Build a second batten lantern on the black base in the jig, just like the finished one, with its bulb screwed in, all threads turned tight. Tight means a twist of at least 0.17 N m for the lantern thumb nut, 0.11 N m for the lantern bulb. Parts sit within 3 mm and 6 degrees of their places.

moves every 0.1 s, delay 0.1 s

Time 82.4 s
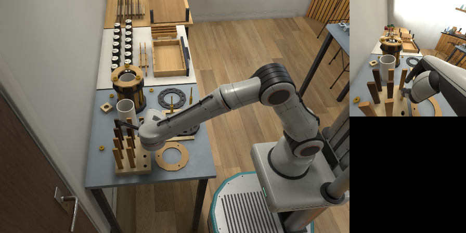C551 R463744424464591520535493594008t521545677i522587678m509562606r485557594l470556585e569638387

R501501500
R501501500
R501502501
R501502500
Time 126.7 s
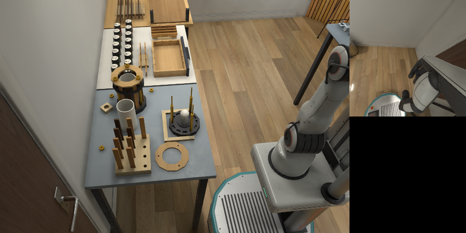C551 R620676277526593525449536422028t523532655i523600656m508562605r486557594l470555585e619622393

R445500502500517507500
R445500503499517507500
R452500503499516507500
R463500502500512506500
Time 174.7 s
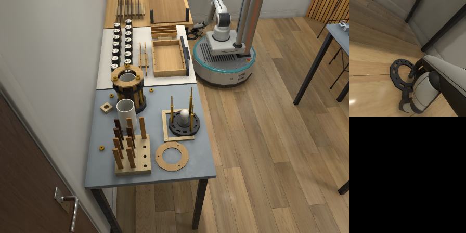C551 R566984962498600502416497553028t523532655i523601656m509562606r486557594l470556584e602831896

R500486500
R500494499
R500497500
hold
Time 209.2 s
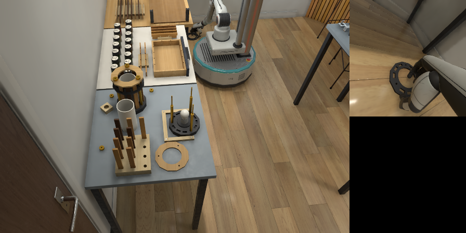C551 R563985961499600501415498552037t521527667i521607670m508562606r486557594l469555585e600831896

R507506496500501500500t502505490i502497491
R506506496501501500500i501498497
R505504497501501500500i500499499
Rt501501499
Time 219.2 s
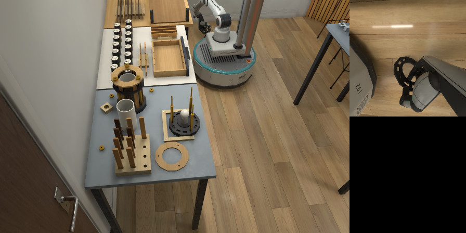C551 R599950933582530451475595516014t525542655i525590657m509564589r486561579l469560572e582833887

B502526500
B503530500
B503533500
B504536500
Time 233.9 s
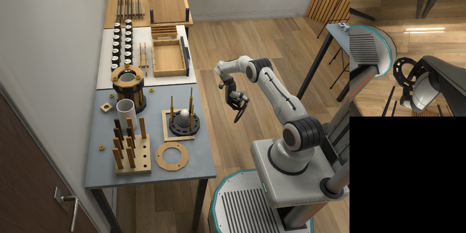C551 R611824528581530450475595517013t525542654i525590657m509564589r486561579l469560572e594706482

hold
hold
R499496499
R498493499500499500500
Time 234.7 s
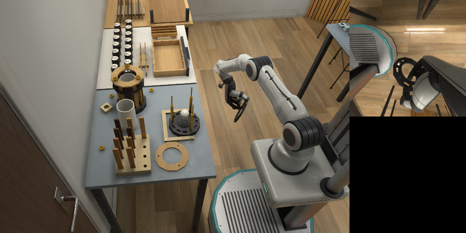C551 R610820528582530452474595516013t525542654i525590657m509564589r486561579l469560572e593702481

R492475497500496500500
R491472496500496500500
R489468495500495500500
R489465495499495500500
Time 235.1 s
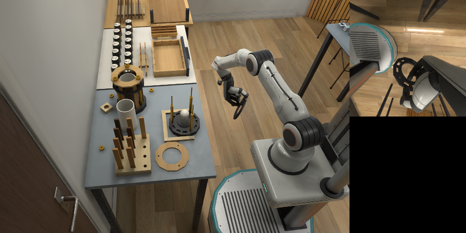C551 R607810527585531457473595515013t525542654i525590657m509564589r486561579l469560572e591692479

R487464495499495500500
R487465494499494500500
R486465494499494500500
R484466494499494500500
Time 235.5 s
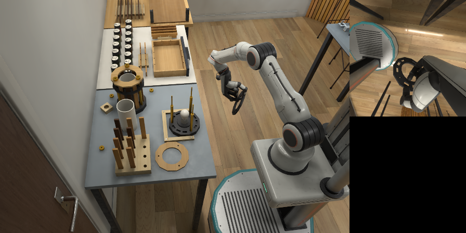C551 R602795525588531465471595512013t525542654i525590657m509564589r486561579l469560572e588679473

R482466495500494500500
R481467494500494500500
R480468494499494500500
R479470494499493500500
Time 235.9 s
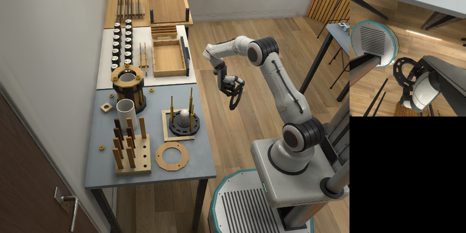C551 R594780523591532474470595509013t525542654i525590657m509564589r486561579l469560572e585668466

R478470494499493500500
R477470493500493500500
R476471493500493500500
R475473493500493500500
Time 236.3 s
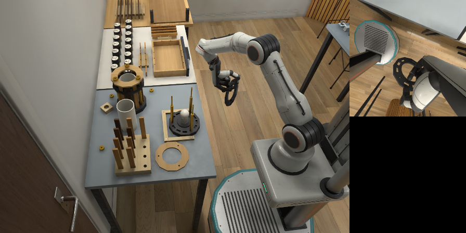C551 R585768522593532484468595505013t525542654i525590657m509564589r486561579l469560572e582661459

R474474494499493500500
R473474494499493500500
R472475493500493500500
R472476493500493500500
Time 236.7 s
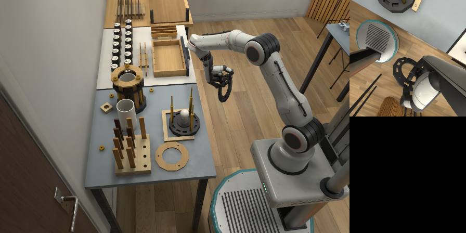C551 R573757520594533495467595501013t525542654i525590657m509564589r486561579l469560572e579656453

R471477493500492501500
R471479493500492501500
R470480494500492501500
R469483494500492501500
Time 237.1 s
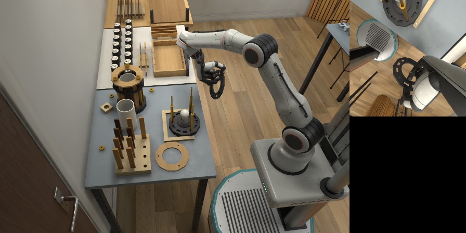C551 R560747517594534507466594497013t525542654i525590657m509564589r486561579l469560572e575654447

R467487494500491501500
R466492493499490500500
R466499495499490501500
R466504495500491502500
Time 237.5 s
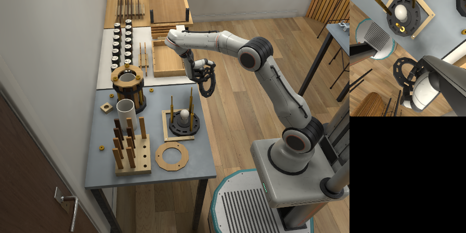C551 R546742516592535520466594492013t525542654i525590657m509564589r486561579l469560572e570655444

R467507495500492502500
R467508495500493502500
R470508496499494502500
R473508497499495503500
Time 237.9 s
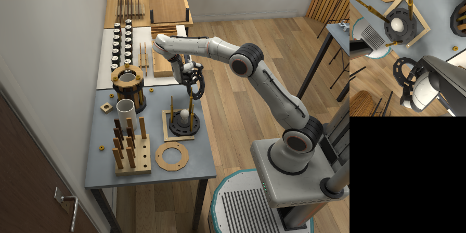C551 R530745514588537531465593487013t525542654i525590657m509564589r486561579l469560572e563661442

R478507497500497503500
R481506497500498502500
R485505498500498502500
R488504498499498502500
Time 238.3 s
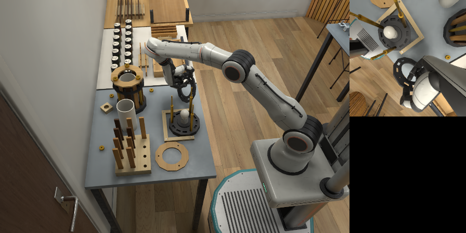C551 R519748513585540535463592484013t525542654i525590657m509564589r486561579l469560572e557668442

R491502498
R494501499500499501500
hold
R500499499t501521491
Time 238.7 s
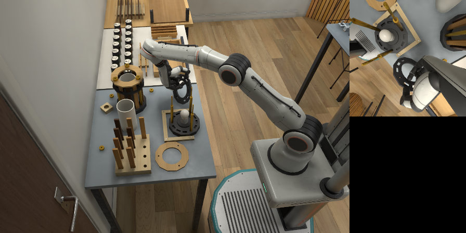C551 R514750513583542536462591483013t525542654i525590657m509564589r486561579l469560572e555672442

hold
hold
hold
hold
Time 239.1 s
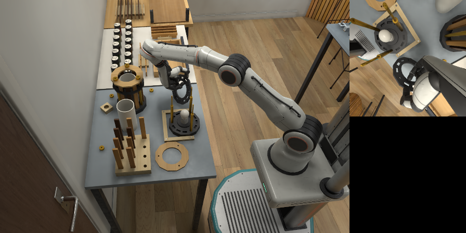C551 R514751513583542537462591483013t524542655i525590657m509564589r486561579l469560572e555672442

R502498500
R503498500
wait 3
R501500499500501501500
R501501499500502502500
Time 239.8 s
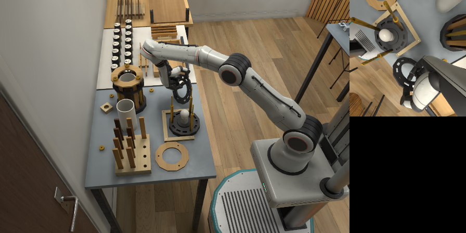C551 R514750513583542537462591483013t524542655i525590657m509564589r486561579l469560572e555671442

R502501499499504502500
R503501498499506503500
R503502499499508505500
R503502499498509506500
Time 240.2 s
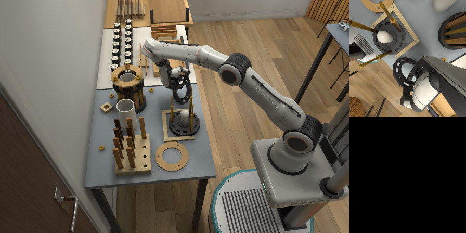C551 R515752512584544531459590484013t524542655i525590657m509564589r486561579l469560572e556672443

R504503499498511506500
R505504498498512507500
R505505498497513508500
R505504498497514508500
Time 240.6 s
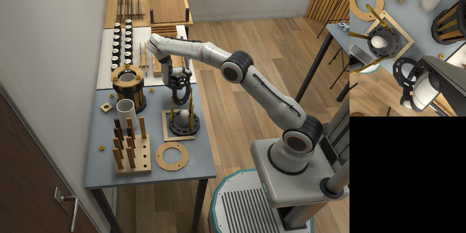C551 R516754511584553516449585489013t524542655i525590657m509564589r486561579l469560572e558671446

R504504497497515508500
R504504497498515508500
R505504497498514509500
R505504497498514509500
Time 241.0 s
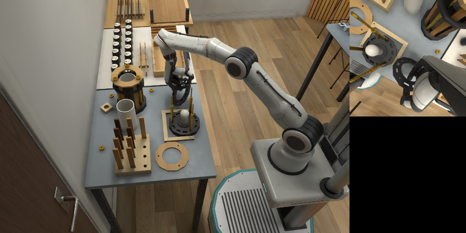C551 R517757509579562496438579498013t524542655i525590657m509564589r486561579l469560572e563669449

R504503496498514508500
R504504496497514508500
R504504496497515509500
R505504496498515509500
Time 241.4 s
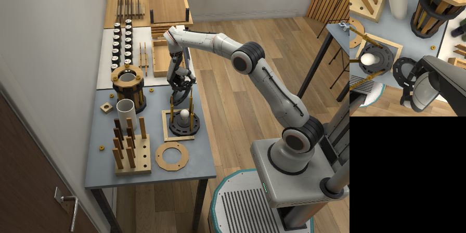C551 R518760507568570477430571509013t524542655i525590657m509564589r486561579l469560572e568664451

R504504495499514509500
R504504493499513510500
R506506493500513512500
R507508492502512513500
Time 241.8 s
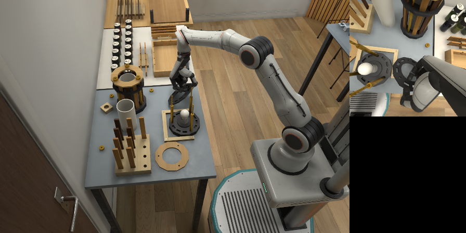C551 R518763504552576462425562522013t524542655i525590657m509564589r486561579l469560572e575657451

R507510491503510514500
R507511490504508514500
R508513490506506515500
R508515489507505515500
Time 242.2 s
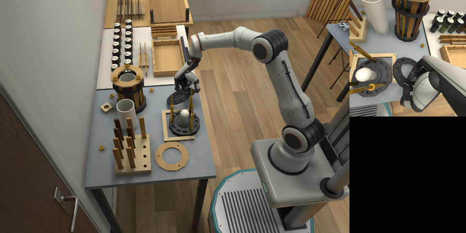C551 R520768500530585458419547536013t524542655i525590657m509564589r486561579l469560572e584648447

R509516489508504514500
R508515490508502513500
R507513492508502512500
R506511493507502511500
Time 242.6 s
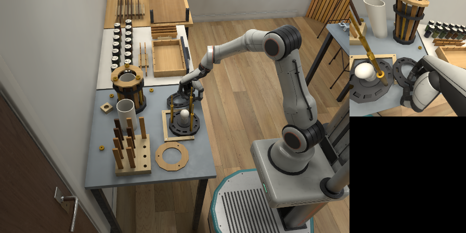C551 R522775497510593466414525544013t524542655i525590657m509564589r486561579l469560572e591641442

R505509494505501509500
R505508495504501507500
R503505497503501505500
R501503497502501503500
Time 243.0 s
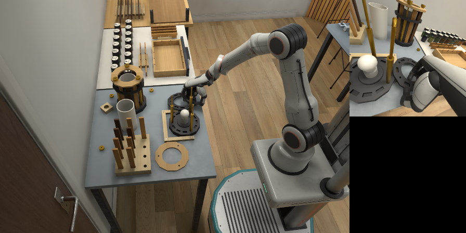C551 R523780495496596473413510548013t524542655i525590657m509564589r486561579l469560572e594639441

R501501498
hold
R500499499
hold
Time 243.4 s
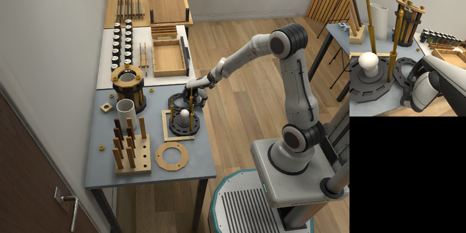C551 R524781494494597475413507549013t524542655i525590657m509564589r486561579l469560572e594639441

hold
hold
R501500500t501516493i503483491
Rt500506498i501494497
Rt500499500i500501500
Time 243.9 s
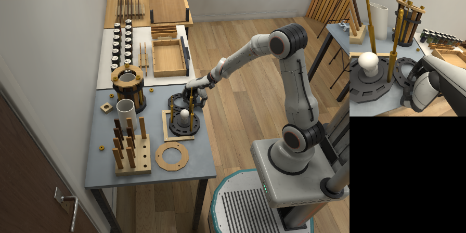C551 R524782494494597475413507549013t524542655i525590657m509564589r486561579l469560572e594639441

R500499499t500498500
Rt500497500i500502500
Rt500497500i500503500
Rt499495500i499507500m500499503r500499502l500499502
Rt500495500i499507500m500499508
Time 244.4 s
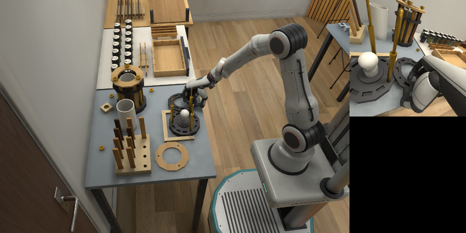C551 R524782494494597475413507549017t524539655i525592657m509564589r486561579l469560572e594639441

Rm500497511r500497509l500498506
Ri500502499m499498510r500498506l501497508
Rm499500508r500497506l501498505
Rr500498505l501500502
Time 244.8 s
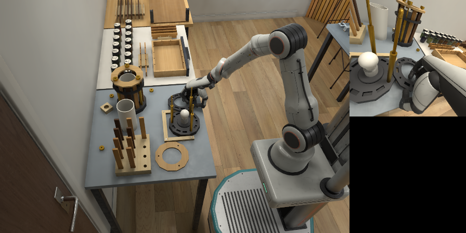C551 R524782494494597475413507549024t524535655i524599657m509561600r486558586l469557578e594639441

Rm500501503l501500502
hold
Rm500500501r500501502l500500502
Rr500501502l500500502
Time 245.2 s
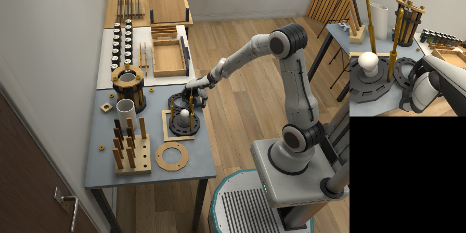C551 R524782494494597475413507549025t524534655i524599656m509562605r486556592l469556582e594639441

Rr500501502
hold
Rl501499501
Rl501499501
R500500499
hold
R500499499
hold
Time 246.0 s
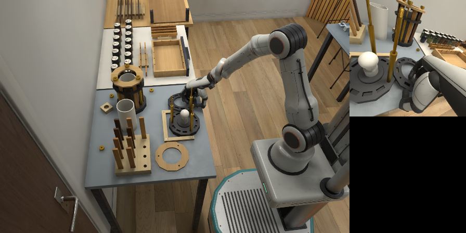C551 R523782494494597475413507549025t524534655i524599656m509562605r486557594l470556584e594639441

R500499499
R500496500
R501490502
R500482502502499497500
R497477500505498492500
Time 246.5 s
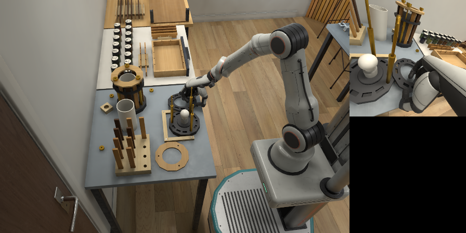C551 R524779495494597475413507549025t524534655i524599656m509562605r486557594l470556584e594639441

R494477499506497490500
R496485500504498493500
hold
hold
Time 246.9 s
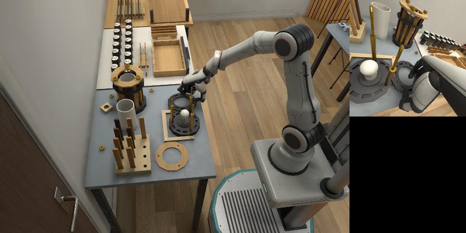C551 R522772496505598482413513547025t524534655i524599656m509562605r486557594l470556584e595635434

R500499499
Ri500500501
Rt500495507i500507510m500500509
Rt500480519i501525521m498508536
Rt500464522i504540520m498543564
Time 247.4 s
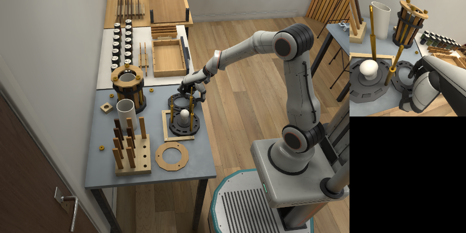C551 R522772496505598481413513547030t524532659i523603663m509561611r486557594l470556584e595635434

Rt501457512i509539509m494577560
Rt498471502m500567534
Ri506509498m505545509
Rt497495499m505520500
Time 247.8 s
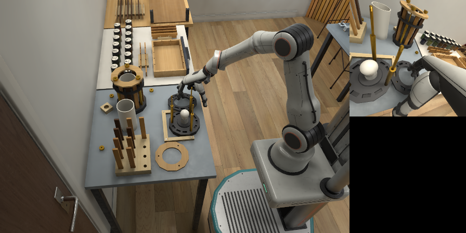C551 R522772496505598481413513547132t523487676i532647677m505634678r486557594l470556584e595635434

hold
hold
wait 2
Rt500504501i500492501m500495500
R500500499t500510501i500487501m500490500
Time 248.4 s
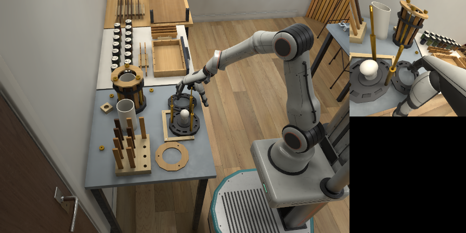C551 R522772496505598481413513547136t521484675i533648677m509649678r486557594l470556584e595635434

R500501499t500512501i500486501m500488500
Rt500513500i500488500m500488500
R501500499t500512500i500489500m500488500
R501500499t500513500i500489500m500488500
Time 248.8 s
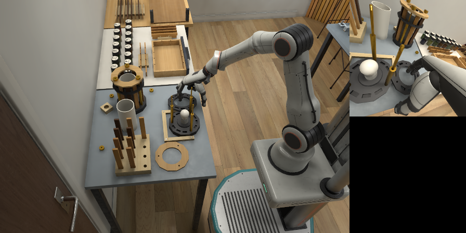C551 R522772496505598481413513547112t521499676i533631678m509634678r486557594l470556584e595635434

R501501499t500513500i500489500m500488500
Rt500512500i500489500m500488500
Rt500511500i500489500m500488500
R500500499t500510500i500488500m500488500
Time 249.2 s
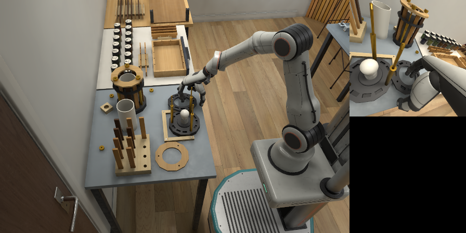C551 R522773496505598481413513547085t521513676i533618678m509621678r486557594l470556584e594635434

R500501499t500510500i500488500m500488500
Rt500509500i500488500m500488500
R501500499t500509500i500494500m500490500
R501500499t500509500i500496500m500495500
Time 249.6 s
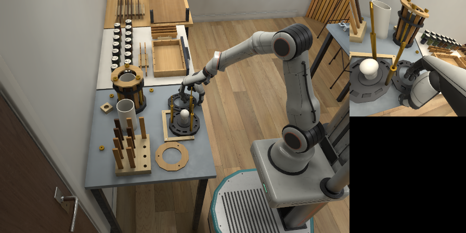C551 R522773496505598481413513547055t521526677i533601678m509604678r486557594l470556584e594635434

Rt500502500i500497500
R500501499t501513497i500491498m500493498r500500497l500500498
Rt500502500i501500500m500499500r500500501l500500501
Rt501510499i500497499m500495499r500500499l500500499
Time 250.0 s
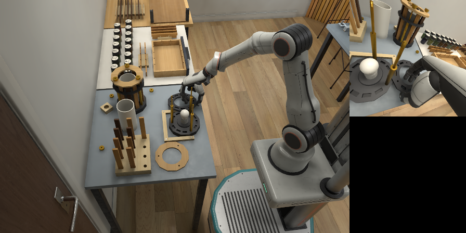C551 R522774496505598481413513547038t522537675i533595677m509597677r486557592l470556583e594635435

R501500499t500495502i500505501m500503501r500500502l500500501
hold
Rr500500501
hold
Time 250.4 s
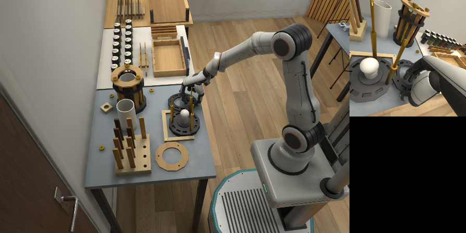C551 R523774495505598481413513547043t522535677i533599678m509599678r486557594l469556584e594635435

hold
R501504499
R502509498500500501500
R502510497
R501508498
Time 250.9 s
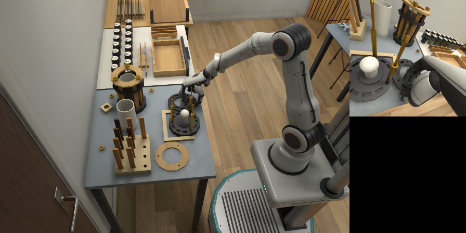C551 R523776495505598481413513547044t522534677i533599678m509599678r486557594l469556584e594636436

R500505498
R500503498
R500501499
hold
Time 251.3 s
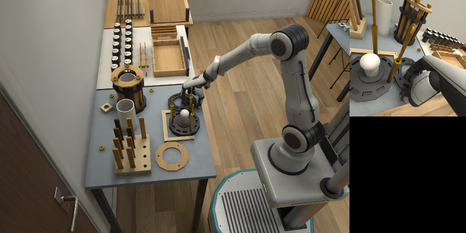C551 R523779495504598481413513547044t522534677i533599678m509599678r486557594l469556584e593637437

hold
Rt500505500i500497500m500498500
Rt500507500i500495500m500495500
Rt500507500i500495500
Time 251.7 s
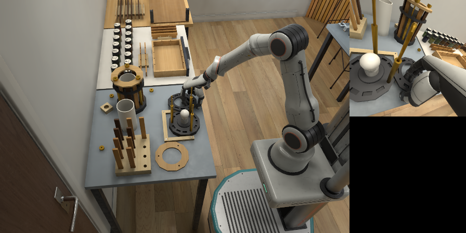C551 R523779495504598481413513547041t522536677i533598678m509598678r486557594l469556584e593637437

Rt500506500i500495500m500495500
Rt500500499i500495500m500495500
Ri500494500m500500501
Rt501514496i499494498m500495498r500500498l501500499
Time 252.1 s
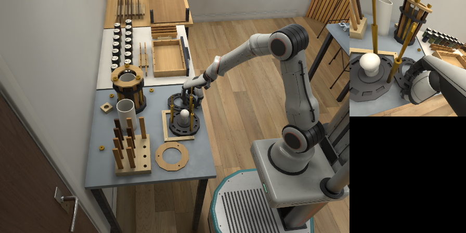C551 R523779495504598481413513547032t522539677i534592678m509593678r486557594l469556584e593637437

Rt502531491i498490496m499490495r500500496l501501496
Rt503533490i498489496m499488495r500500496
Rt503527492r500500496l501501496
Ri499487496r500500496l501501497
